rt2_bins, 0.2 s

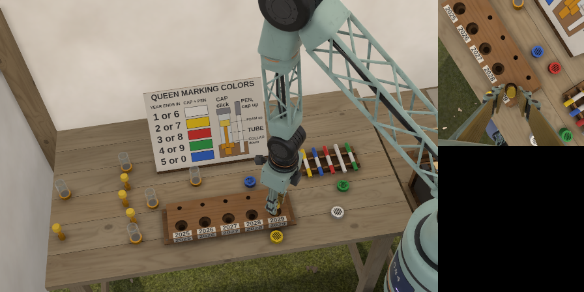R 425 -340 88, 6 -5 -100, -65 -76 0, 36. Base. Camera 656 580 1540, -4 -64 -77, -99 14 -6

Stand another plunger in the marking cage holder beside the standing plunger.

0 128 128 130 128 128 128 194 128 128 128
